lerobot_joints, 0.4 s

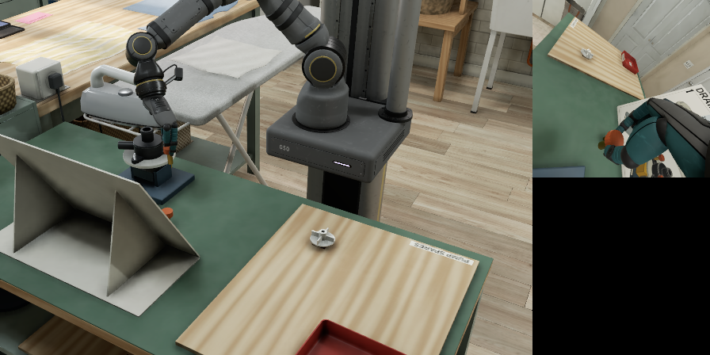R joints 70 36 42 90 15 61 -96, 458 -181 147, -1 0 -100, 58 82 0, 11, tips 13 22 104, 13 54 105, 6 38 53. Torso joints 575. Base. Camera 1377 569 811, -74 -41 -53, -49 87 1
{"j1.pos": 69.9, "j2.pos": 35.8, "j3.pos": 42.4, "j4.pos": 90.3, "j5.pos": 15.3, "j6.pos": 61.5, "j7.pos": -95.5, "grip.pos": 14, "thumb_x.pos": 13.2, "thumb_y.pos": 22.4, "thumb_z.pos": 104.1, "index_x.pos": 13.0, "index_y.pos": 54.1, "index_z.pos": 104.9, "middle_x.pos": 5.9, "middle_y.pos": 38.0, "middle_z.pos": 53.0, "t1.pos": 575.2, "forward.pos": 0.0, "left.pos": 0.0, "turn_left.pos": 0.0}

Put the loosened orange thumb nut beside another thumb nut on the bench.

{"j1.pos": 65.0, "j2.pos": 35.3, "j3.pos": 40.0, "j4.pos": 111.1, "j5.pos": 25.5, "j6.pos": 22.1, "j7.pos": -81.5, "grip.pos": 0, "thumb_x.pos": 14.2, "thumb_y.pos": 34.7, "thumb_z.pos": 101.0, "index_x.pos": 15.1, "index_y.pos": 40.6, "index_z.pos": 100.5, "middle_x.pos": 5.9, "middle_y.pos": 38.1, "middle_z.pos": 53.1, "t1.pos": 575.2, "forward.pos": 0.0, "left.pos": 0.1, "turn_left.pos": 0.0}
